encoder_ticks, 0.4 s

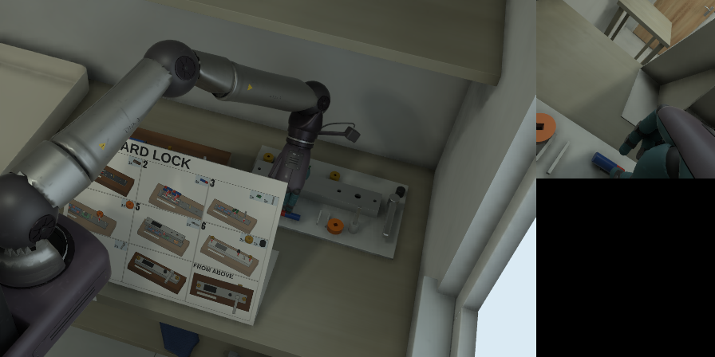R joints 8 78 -34 47 13 90 141, 545 -262 853, 0 0 -100, -99 -16 0, 7, tips 15 31 124, 15 63 126, 7 44 74, -10 41 66, -21 39 60. Torso joints 738. Base. Camera -358 -563 1938, 63 26 -73, 46 -88 9
2142,2941,1665,2585,2194,3078,3655,7,15,31,124,15,63,126,7,44,74,-10,41,66,-21,39,60,738,0,0,2048

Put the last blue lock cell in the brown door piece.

2146,2970,1671,2568,2200,3066,3664,11,15,28,124,15,66,126,7,44,74,-10,41,66,-21,39,60,738,0,0,2048
